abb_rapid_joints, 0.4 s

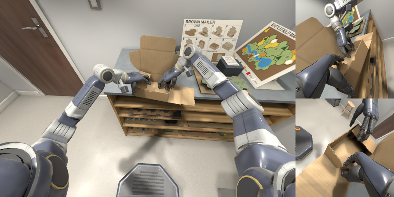R joints 19 75 -63 50 84 -88 -65, 590 -109 877, 1 -20 -98, -2 98 -20, 23, tips 18 48 122, 20 62 125, 5 110 122, -13 110 120, -29 109 100. L joints 40 52 -60 97 63 -68 -14, 534 71 916, 16 -18 -97, -61 76 -24, 96, tips 14 6 124, 22 -109 123, 4 -113 124, -12 -105 123, -33 -92 109. Torso joints 511. Base. Head 3 51. Camera 106 5 1366, 62 4 -78, 6 -100 0
T_ROB_R: MoveAbsJ [18.7,74.9,-63.5,49.7,84.3,-88.5,-64.8], vmax, fine, tool0;
T_ROB_R: g_MoveTo 23.5;
T_ROB_R: Set_thumb [17.9,47.8,121.7];
T_ROB_R: Set_index [20.1,62.1,124.7];
T_ROB_R: Set_middle [4.9,110.4,122.1];
T_ROB_R: Set_ring [-12.5,109.7,119.9];
T_ROB_R: Set_little [-28.5,108.5,99.5];
T_ROB_L: MoveAbsJ [40.1,52.2,-60.4,97.2,62.7,-67.9,-14.1], vmax, fine, tool0;
T_ROB_L: g_MoveTo 96.0;
T_ROB_L: Set_thumb [14.5,5.6,124.0];
T_ROB_L: Set_index [21.9,-108.9,123.0];
T_ROB_L: Set_middle [3.8,-113.2,124.2];
T_ROB_L: Set_ring [-11.7,-104.7,123.0];
T_ROB_L: Set_little [-33.4,-91.8,108.5];
Set_torso [511.1];
Set_base [0.0,0.0,0.0];
Set_head [3.4,51.5];

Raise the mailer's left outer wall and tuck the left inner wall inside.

T_ROB_R: MoveAbsJ [17.7,75.1,-64.5,48.3,83.3,-88.6,-64.9], vmax, fine, tool0;
T_ROB_R: g_MoveTo 8.9;
T_ROB_R: Set_thumb [19.9,63.5,113.9];
T_ROB_R: Set_index [19.6,50.2,120.6];
T_ROB_R: Set_middle [4.7,110.3,123.4];
T_ROB_R: Set_ring [-12.6,110.4,120.5];
T_ROB_R: Set_little [-28.6,108.6,99.6];
T_ROB_L: MoveAbsJ [39.8,52.3,-60.5,96.3,63.1,-68.3,-14.3], vmax, fine, tool0;
T_ROB_L: g_MoveTo 94.4;
T_ROB_L: Set_thumb [10.2,-2.7,123.9];
T_ROB_L: Set_index [21.9,-110.6,122.7];
T_ROB_L: Set_middle [4.6,-113.2,124.2];
T_ROB_L: Set_ring [-15.0,-107.1,120.3];
T_ROB_L: Set_little [-33.8,-93.0,108.5];
